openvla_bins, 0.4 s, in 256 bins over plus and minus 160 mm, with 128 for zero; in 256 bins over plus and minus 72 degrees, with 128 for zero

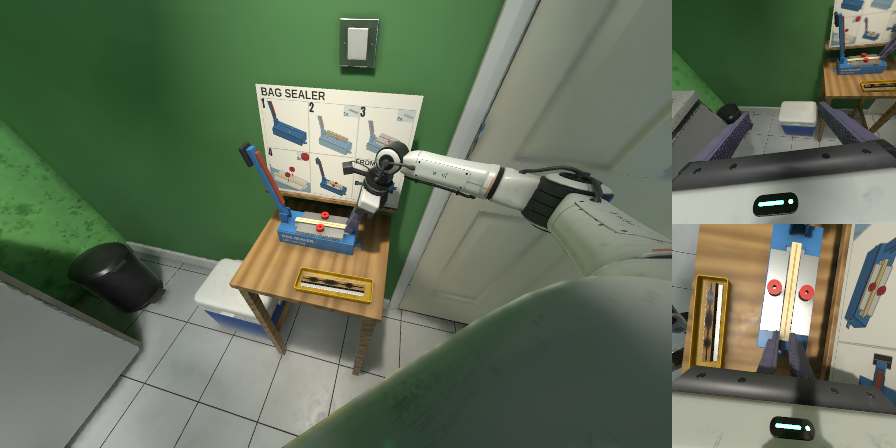R 42 6 692, -33 60 73, 23 -70 68, 17. L -523 169 173, -2 -22 97, 100 3 3, 128. Base. Head -28 46. Camera 582, 0 -70 -72

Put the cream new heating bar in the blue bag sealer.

130 130 130 129 127 129 0 128 128 128 128 128 128 255 128 128 128 128 128
